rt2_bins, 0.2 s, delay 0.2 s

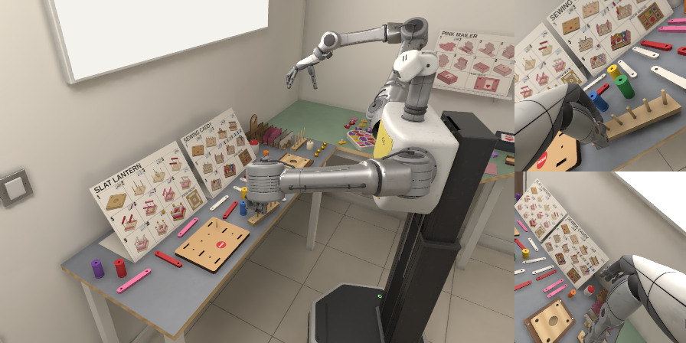R 413 -534 1217, 0 0 -100, 100 0 0, 104, tips 9 -10 133, 25 112 135, 7 113 135, -11 113 131. L 540 -33 844, 0 0 -100, -93 37 0, 0, tips 18 -42 122, 19 -59 123, 7 -47 78, -11 -44 69. Base. Camera 384 1064 1720, 12 -84 -52, -99 -16 2

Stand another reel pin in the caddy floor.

0 128 128 128 128 128 128 0 128 128 128 128 128 128 128 128 128 128 128 128 128 128 144 128 128 128 255 128 128 128 128 128 128 128 128 127 128 128 127 128 128 128
